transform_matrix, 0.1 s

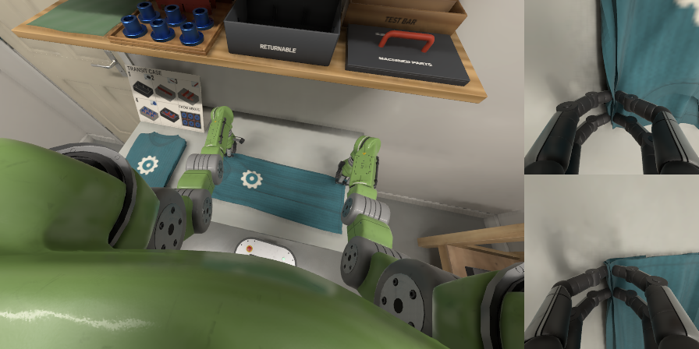R 555 -268 23, -10 0 -99, -99 0 10, 1, tips 18 -10 144, 18 7 143, -18 8 144, -18 -8 144. L 555 328 23, -10 0 -100, -100 0 10, 1, tips 18 10 144, 18 -6 143, -18 -9 144, -18 9 144. Base. Camera 95 17 830, 43 12 -90, 27 -96 0
right matrix: 0.000 -0.995 -0.103 0.555 -1.000 0.000 -0.003 -0.268 0.003 0.103 -0.995 0.023; gripper: 0.001; thumb: 0.018 -0.010 0.144; index: 0.018 0.007 0.143; middle: -0.018 0.008 0.144; ring: -0.018 -0.008 0.144
left matrix: 0.000 -0.995 -0.098 0.555 -1.000 0.000 0.000 0.328 0.000 0.098 -0.995 0.023; gripper: 0.001; thumb: 0.018 0.010 0.144; index: 0.018 -0.006 0.143; middle: -0.018 -0.009 0.144; ring: -0.018 0.009 0.144
base: 0.000 0.000 0.000

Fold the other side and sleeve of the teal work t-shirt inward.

right matrix: 0.000 -0.995 -0.096 0.559 -1.000 0.000 -0.001 -0.268 0.001 0.096 -0.995 0.023; gripper: 0.000; thumb: 0.018 0.013 0.131; index: 0.018 -0.024 0.123; middle: -0.018 -0.025 0.122; ring: -0.018 0.025 0.122
left matrix: 0.000 -0.996 -0.090 0.560 -1.000 0.000 0.002 0.328 -0.002 0.090 -0.996 0.023; gripper: 0.000; thumb: 0.018 -0.012 0.131; index: 0.018 0.025 0.122; middle: -0.018 0.025 0.122; ring: -0.018 -0.026 0.121
